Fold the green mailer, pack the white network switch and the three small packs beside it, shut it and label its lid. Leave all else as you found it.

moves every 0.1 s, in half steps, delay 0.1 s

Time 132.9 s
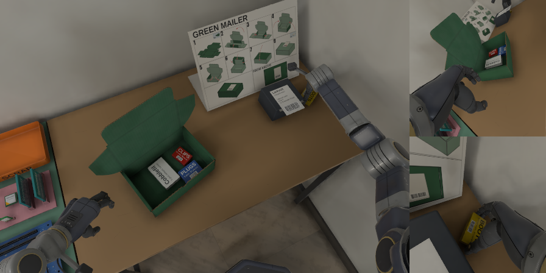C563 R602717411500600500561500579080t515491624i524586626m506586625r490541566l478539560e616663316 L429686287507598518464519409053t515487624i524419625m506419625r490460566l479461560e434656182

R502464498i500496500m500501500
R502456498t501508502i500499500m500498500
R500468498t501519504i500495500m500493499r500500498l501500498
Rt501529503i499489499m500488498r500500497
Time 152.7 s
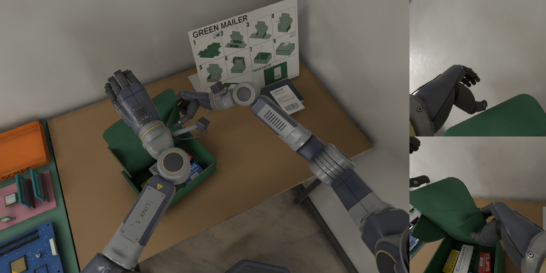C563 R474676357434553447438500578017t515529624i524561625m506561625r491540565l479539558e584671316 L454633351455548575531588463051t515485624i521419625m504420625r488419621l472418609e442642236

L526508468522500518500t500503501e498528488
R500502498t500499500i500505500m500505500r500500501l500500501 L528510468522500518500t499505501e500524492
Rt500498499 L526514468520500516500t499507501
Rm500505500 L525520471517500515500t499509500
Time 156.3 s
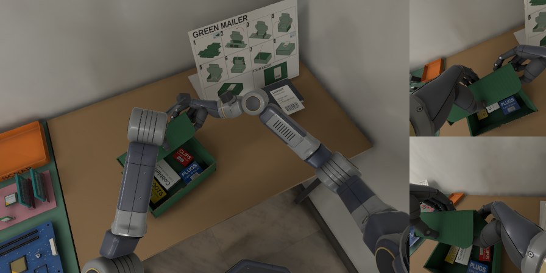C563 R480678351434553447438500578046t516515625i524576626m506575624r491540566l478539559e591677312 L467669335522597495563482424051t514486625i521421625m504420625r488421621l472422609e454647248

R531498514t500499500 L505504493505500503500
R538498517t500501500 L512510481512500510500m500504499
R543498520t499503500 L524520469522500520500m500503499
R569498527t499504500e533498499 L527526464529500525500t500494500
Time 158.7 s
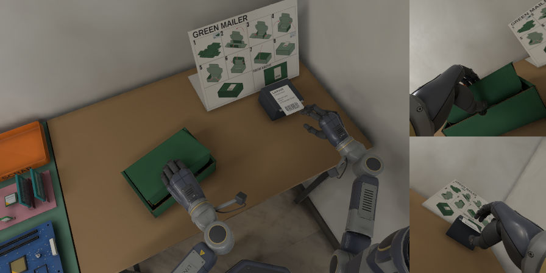C563 R584697369453556568468417546044t515517624i524577626m506576625r491540566l478539559e596706253 L480691320469574559548566442051t514486624i521421626m504420625r488421622l472424609e452679219

R500498498502500500500 Lt499494500
R496504509t500507500i500492500m500493500 L501502496490500492500t500497500i500502500m500501500
R485514528500500500500t500512500i500487500m500489500 L504506491471500475500t500499500i500501500m500501500r500501500e497490515
R480518541t500511500m500489500 L508512488456500462500t500502500i500499500m500499500r500498500l500498500e497482525
R479514539t500504500m500495500 L508516490450500457500t500503500i500497500m500497500r500497500l500497500e500480531
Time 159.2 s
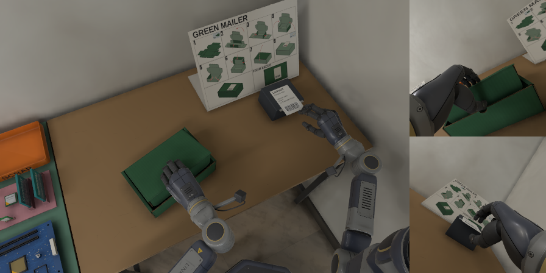C563 R582699373453556568468417546028t515525624i524567626m506568625r491540566l478539559e600706256 L481693319478585548555551434051t514486624i521421626m504419626r488421622l472424609e452677222

R482506530t500503500m500497500 L507518493458500464500l500497500e502484528
R488500523t500505499i500496499m500498499 L507514494475500477500r500498500
R493498514t500502500i500499500m500499500 L503512495485500489500i500499500
Rt500505499i500497499m500498499 L501514496490500492500m500502500
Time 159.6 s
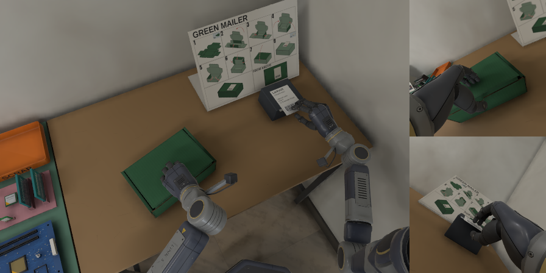C563 R579701380453556568468417546017t515531624i524562625m506563625r491540566l478539559e603705260 L483697317499597524563519425057t514489624i521419626m504415626r488418622l472421610e452675226

Rt500499500i500502500m500500501 L501512496493500493500m500503500
R500498498
hold
Lm500504500
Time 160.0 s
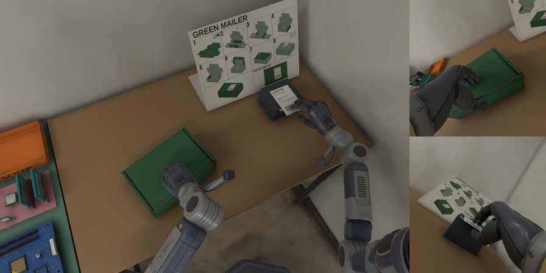C563 R579701381453556568468417546018t515531624i524563625m506563626r491540566l478539559e604705261 L483698316502598520564514424058t514489624i521418626m504415625r488418622l472420610e453675226

hold
Rt500504500i500496500m500494499 L500490498
L498462498500502500500m500505500
Ri500496500m500495500 L485448499496514501500i500499500m500502500l500495500
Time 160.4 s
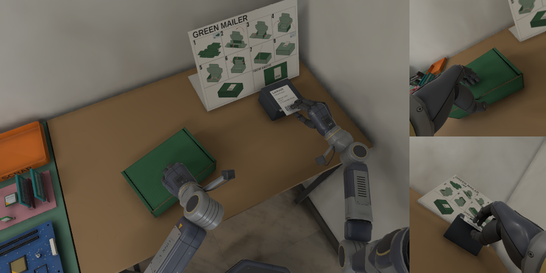C563 R579701381453556568468417546012t515533624i524561625m506559625r491540566l478539559e604705261 L483695316502598519563514424056t514489624i521418626m504419626r488418622l472420610e452674227

Rt500503500i500495500m500496500 L467464497491538504500t501500500m500499500e463468477
Rt500503500m500496500 L450484496487554505500e455466458
Rt500503500i500495500m500495500 L442490497487560505500
Rt500503500i500495500m500495500 L443490499487562507500
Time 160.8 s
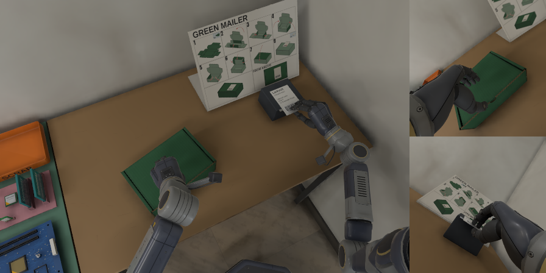C563 R579700381453556568468417546005t515536624i524556625m506555625r491540566l478539559e604705261 L474690316504600509532508406057t515489624i521418626m504418625r488418622l472416610e444667221

Rt500504500i500495500m500501500 L445490499485562507500t500499500
Rt500505500i500496500 L447490499485562507500
Rt500503499i499498499m500497499 L447490499487562505500
Rt501507497i498495498m500494498r499500498l501500499 L449490498487560505500
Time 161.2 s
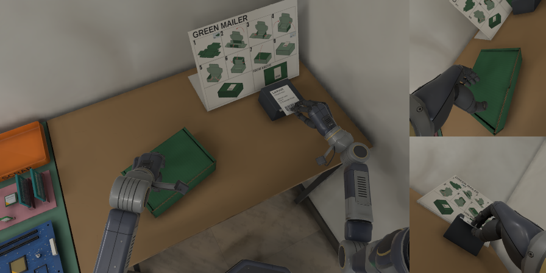C563 R579700381453556568468417546003t515536625i524554626m506555625r491540566l478539559e603705260 L462688316500600497486497401056t515489624i521418626m504418625r488418622l472416610e439659220

Rr500500497l501500498 L451492498485560507500
R499498496i499496498l500500497 L447492492487554507500
R503492493r500501497 L444494487491540504500
R504478489t501508498m499495498l500500498 L439496480495522503500e495478503
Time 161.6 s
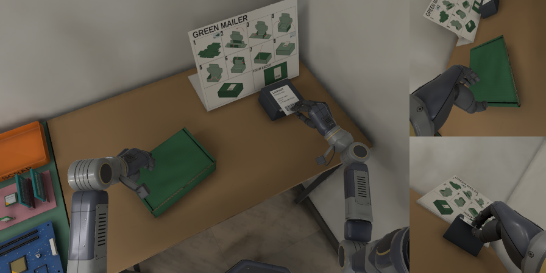C563 R579700381453556568468417546001t515537624i523553625m507554625r490540563l479540556e603705260 L450687314494599489451487414056t515489625i521417626m504418625r488418622l472416610e439653225

R507460482t501508498i499495499m499494498r500501498l500501498 L435496472498510502500e489484488
R511444475t501508498i499495498m499495498r500501498 L445498472
R513430473t501508497i499495498r500501497l500501498 L472498483
R511424475t501510497i499494498m500495498l500501498
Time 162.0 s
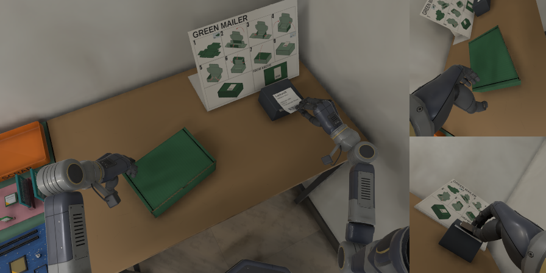C563 R580689376453556568468417546000t515539624i523551625m506551625r490542560l478541554e603705259 L439686310493599488447486416056t515489625i521417626m504418625r488418622l472416610e437651222

R512418477t502511496i499494498m500494497r500501497l500501498
R511430482i498493497l500501498
R506462491t501512496
hold
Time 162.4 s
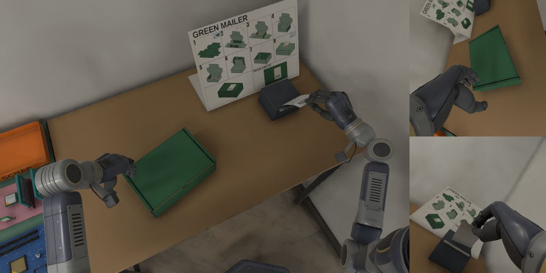C563 R582676373453556568468417546000t515540624i523550625m507551625r490542557l478542552e606704261 L439686310492599488447486416056t515489625i521417626m504418625r488418622l472416610e437651222

hold
R500500498i499494498m499494497r499501499
hold
hold
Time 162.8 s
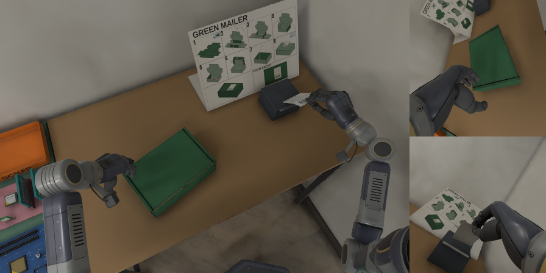C563 R582676373453556568468417546000t515540624i523551625m506551625r490543556l478542551e606704261 L439686310492599488447486416056t515489625i521417626m504418625r488418622l472416610e437651222

L502498498
hold
hold
R453490479490498492500
R406480460478496484500
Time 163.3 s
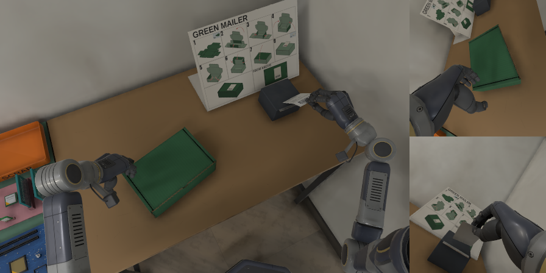C563 R581676373453557568468418547000t515540624i523551625m506551625r490543556l478542551e605704261 L439686310492599488447486416056t515489625i521417626m504418625r488418622l472416610e437651222

R386474450476494480500
R386474450476494480500e522490540
R388476451476496480500
R391476455474496481500
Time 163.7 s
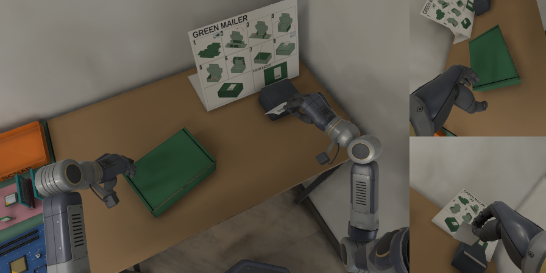C563 R557671362460574553454433559000t515540624i523551625m506551625r490543556l478542551e608703269 L439686310492599488447486416056t515489625i521417626m504418625r488418622l472416610e437651222

R391476455474494481500
R390478453476496482500
R388484451486496491500
R390492451496494499500e458476555
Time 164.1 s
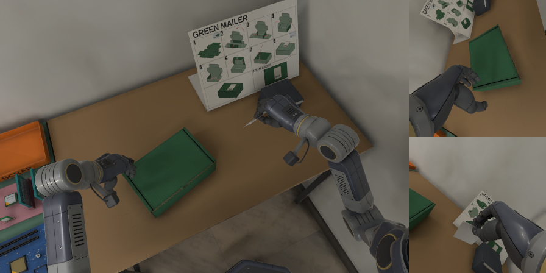C563 R533667352470587538444451567000t515540624i523551625m506551625r490543556l478542551e606694292 L439686310492599488447486416056t515489625i521417626m504418625r488418622l472416610e437651222

R392502449508492511500e459502508
R393510446518490519500e461526469
R393514444523490522500e461534451
R393514446523492524500e463530450
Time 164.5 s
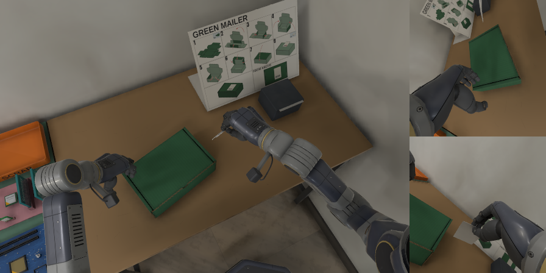C563 R508668341460582542445442560000t515540624i523551625m506551625r490543556l478542551e597697289 L439686310492599488447486416056t515489625i521417626m504418625r488418622l472416610e437651222

R394514448523492524500e465524456
R394514448523492524500e464518462
R394516448523490524500e461512471
R403518452523490522500e463508479
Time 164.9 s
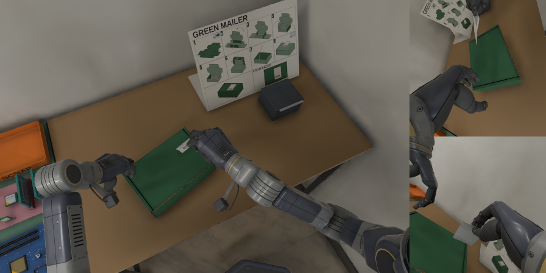C563 R484671330445565552453424546000t515540624i523551625m506551625r490543556l478542551e589700281 L439686310492599488447486416056t515489625i521417626m504418625r488418622l472416610e437650222

R441532469515494515500e481510475
R483548487
R507552496
R514550491 L509498502
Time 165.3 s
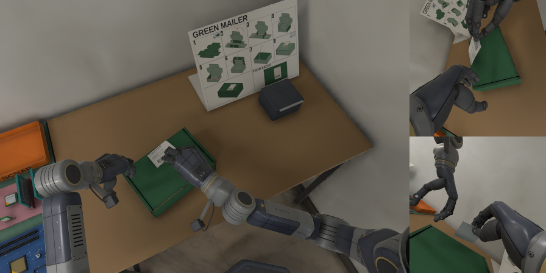C563 R473679325438556555458417537000t515540624i523551625m506551625r490543556l478542551e588703274 L439686310492599488447486416056t515489625i521417626m504418625r488418622l472416610e437651222

R519548482 L531502522
R522546479 L556508544
R520538486 L568512554
R513530491 L568514555e526496548
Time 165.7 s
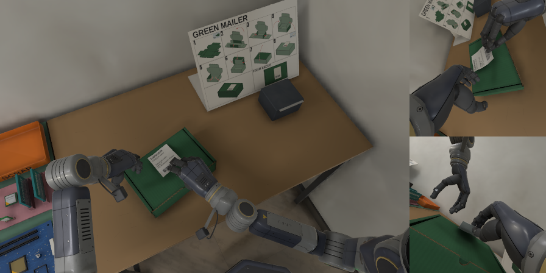C563 R476689321438556555458417537000t515540624i523551625m506551625r490543556l478542551e592706262 L447688316493599488447486416056t515489625i521417626m504418625r488418622l472416610e441651229

R509526492 L566522552e528498547
R506524491 L559528547e531504543
R505514493 L536530527
R504504497 L514526507
